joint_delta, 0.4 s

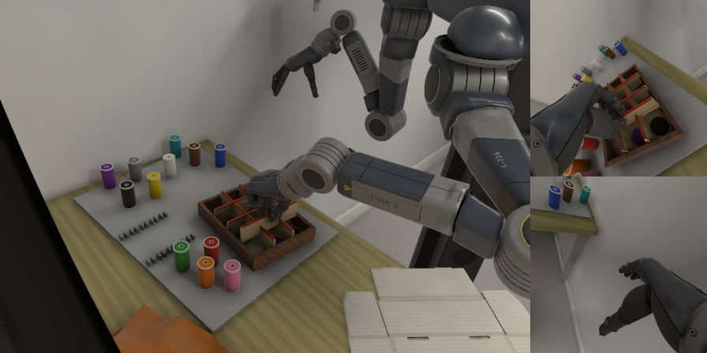R joints 94 9 -54 137 31 -108 -20, 324 -315 112, 0 0 -100, 100 0 0, 96, tips 15 -12 123, 21 106 124, 4 106 125, -13 107 122, -28 104 102. L joints 90 72 -106 120 81 -45 -22, 379 210 75, 7 -6 -100, -65 75 -9, 0, tips 15 -39 124, 24 -52 125, 7 -53 125, -10 -43 56, -22 -41 50. Torso joints 571. Base. Camera 384 872 627, 1 -82 -57, -100 -5 5

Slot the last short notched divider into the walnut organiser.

R500501500500500500501500 L501492489494492506495500t502480492i497510496m499510495r500501500l501501501 B500500500
